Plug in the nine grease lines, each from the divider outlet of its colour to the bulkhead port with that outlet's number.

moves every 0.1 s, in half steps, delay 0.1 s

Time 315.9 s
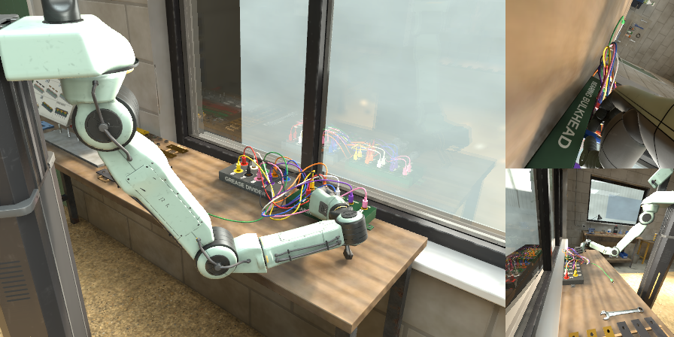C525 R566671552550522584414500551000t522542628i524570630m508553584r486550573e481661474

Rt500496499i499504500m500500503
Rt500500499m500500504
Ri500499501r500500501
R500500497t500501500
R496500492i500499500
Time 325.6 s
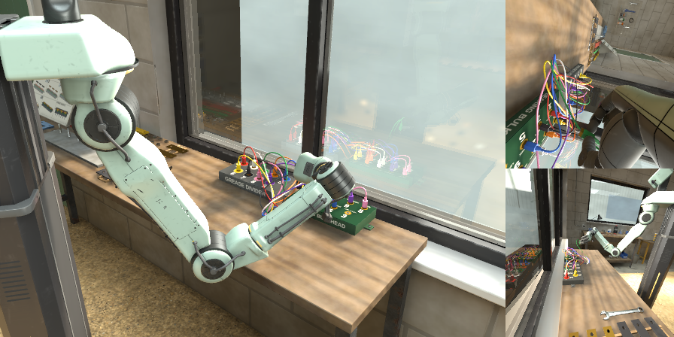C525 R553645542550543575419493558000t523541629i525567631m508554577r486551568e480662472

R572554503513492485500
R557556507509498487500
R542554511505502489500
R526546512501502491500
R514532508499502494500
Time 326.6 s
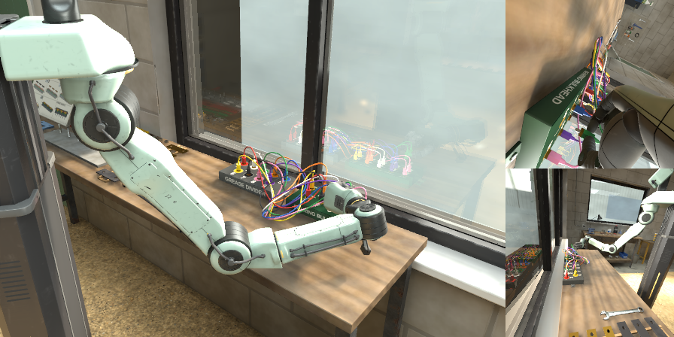C525 R575662545550523584414500551000t523542629i525568631m508554576r486552567e489656472

Ri504480486
R500500500
R500508500
R500522500
R501526498
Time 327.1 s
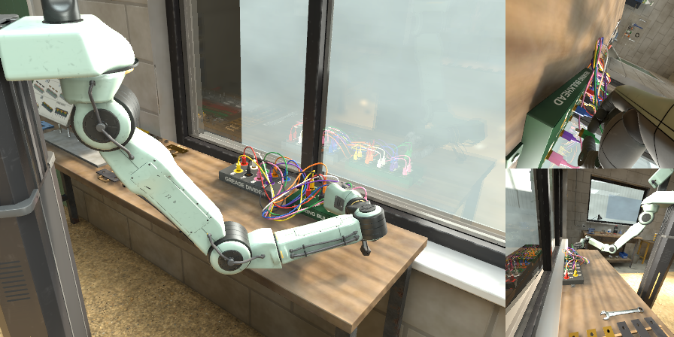C525 R575664545550523584414500551000t523541629i524567631m508554576r486552567e489656472

R501522498498500499500
R500518500
R499514502
R500512500
R500512500
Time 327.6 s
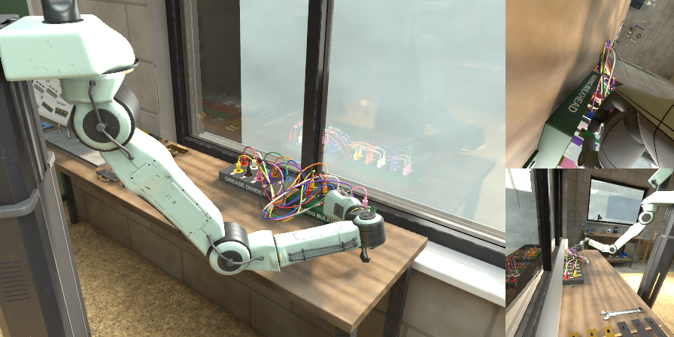C525 R575669545550523584414501551000t523541629i524567631m508554576r486552567e489656472

R500510500499500502500
hold
hold
Rt505525486i506476482
R500510500t506530481i507472477
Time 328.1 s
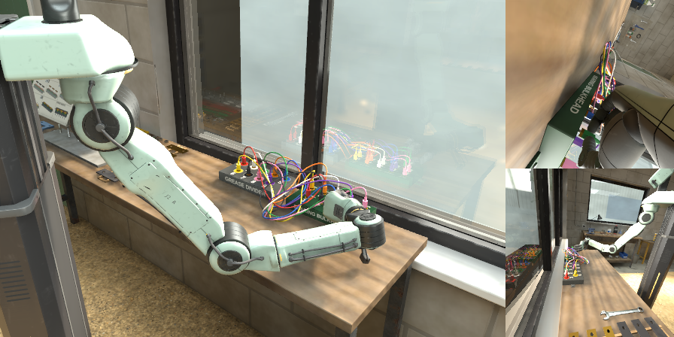C525 R575670544550523584414501551000t522541629i524567631m508554576r486552567e489656472

Rt506530480
R502512501i508471476
R503514500t506530480
R503516500
R503520500
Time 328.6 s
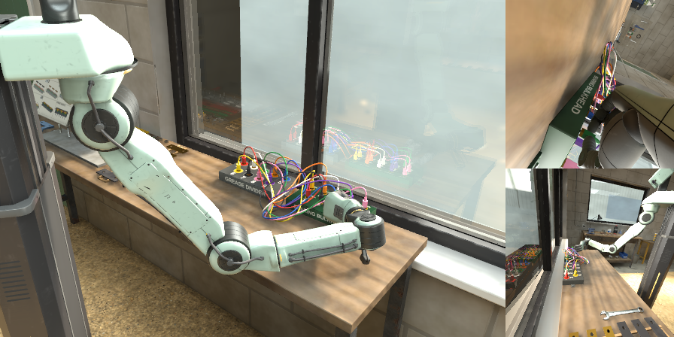C525 R575670544550523584414501551000t523542629i524568631m508554576r486552567e489656472

R503522500
R503524500t505530479i507471477
R504528501
R506524499
R506526499
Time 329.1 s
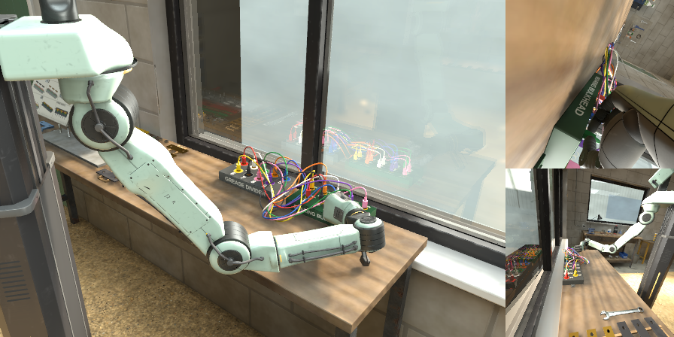C525 R575671544549523584414501551000t522542629i524568631m508554576r486552567e489656472

R506528499
hold
hold
R503514500
R500504500
R500498500
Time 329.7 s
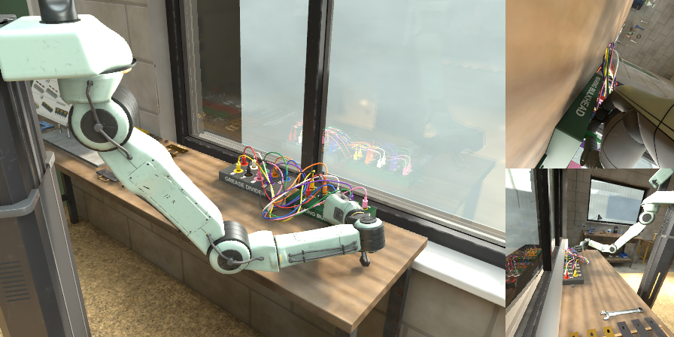C525 R575672544550523584414501551000t520543628i524569631m508554576r486552567e489656472

R500496500
R500494500
hold
hold
R500498500500500500500
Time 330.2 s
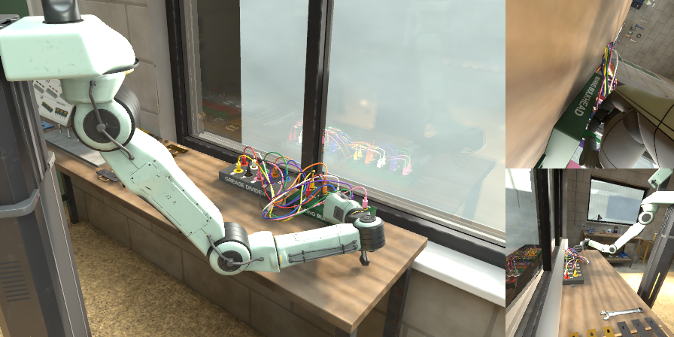C525 R575672544550524583414501551000t522543629i525568631m508554576r486552567e489656472

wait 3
Rt504526483i505474481
Rt502512494i502488493
Rt500499500i500499500
R499498502501500498500i500501500
R499498502t500499500i500501500
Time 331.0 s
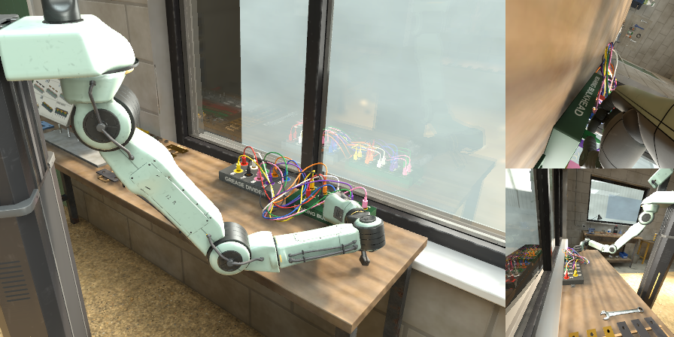C525 R575671544550524584414501551000t522542629i525568632m508554576r486552567e489656472

Rt500499500i500502500
Rt500498500i500503500
Rt500494500i499507500m500499503r500499502
Rt500490500i499509499m500499507r500497507
Rt500489500i498509499m500498509r500497509
Rt500495500m500499508r500498508
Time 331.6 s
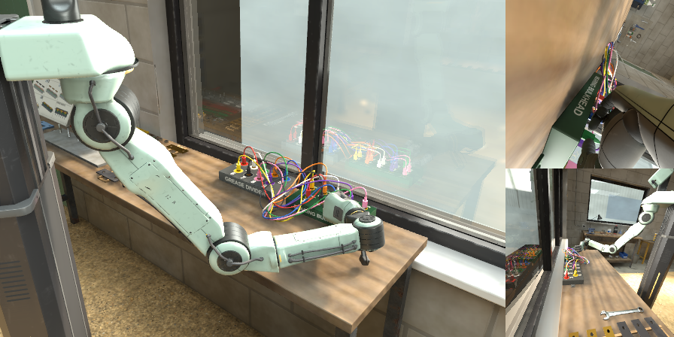C525 R575671545550523584414501551007t522537629i524574631m508553578r486551568e489656472

Rm500500506r500499506
Rt500502500m499501504
R500500497r500500502
R498500496
R492498487m500500501
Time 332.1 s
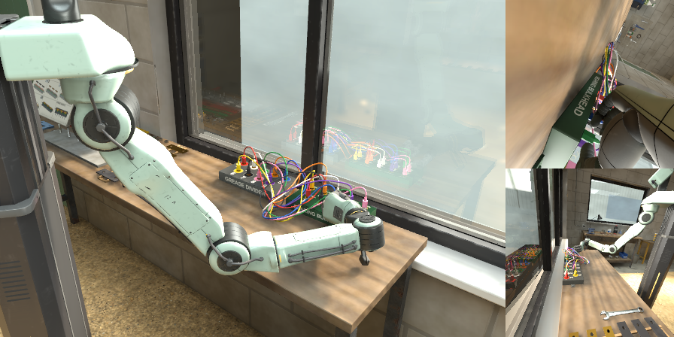C525 R575671545550523584414501551017t522531629i523581631m508552589r486548579e489656472

R484494474
R476486458
R470476446
R463458439
R461438432
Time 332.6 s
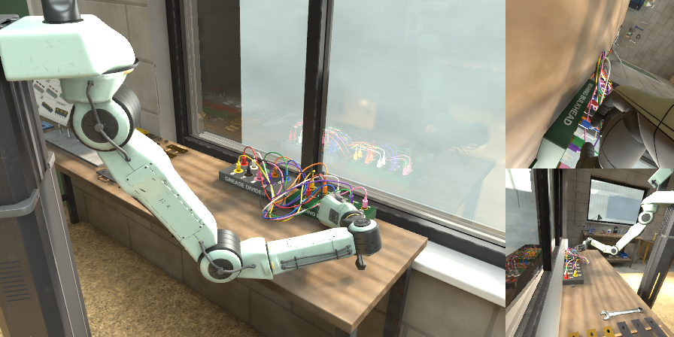C525 R570668536550523583414501551016t522532629i523582631m508552589r486548579e483660468

R464422437
R471416452
R480420466
R488432479
R492448487
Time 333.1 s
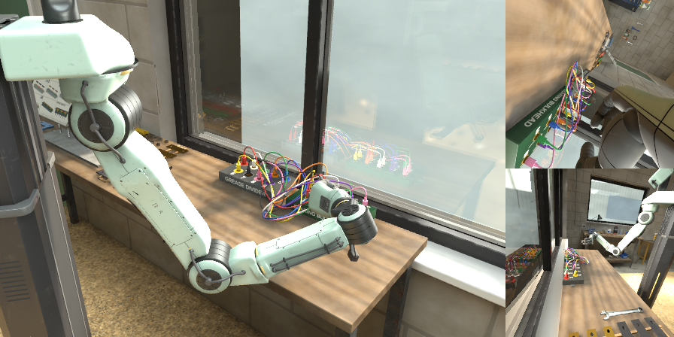C525 R561648521550523583414501551016t522532629i523582631m508552589r486548579e480662462

R496466492
R498480496
hold
hold
hold
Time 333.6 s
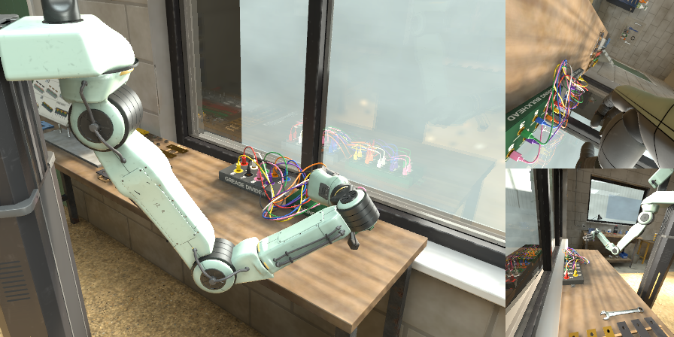C525 R560640519550523584414501551016t522532629i523582631m508552589r486548579e482660461

hold
hold
hold
hold
hold
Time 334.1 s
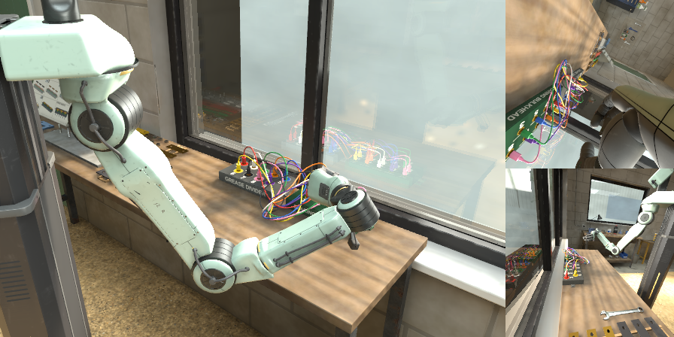C525 R560640519550523584414501551016t522532629i523582631m508552589r486548579e482660461

hold
hold
hold
hold
hold
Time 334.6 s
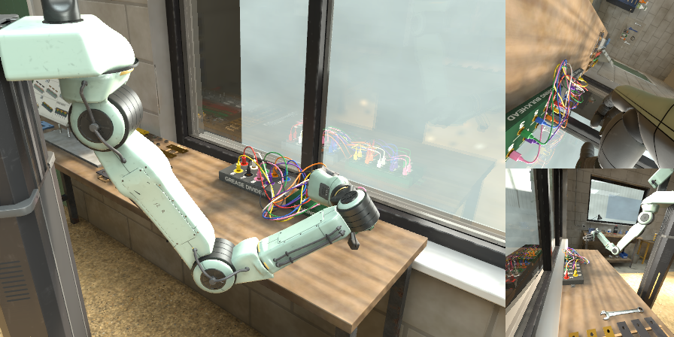C525 R560640519550523584414501551016t522532629i523582631m508552589r486548579e482660461

done
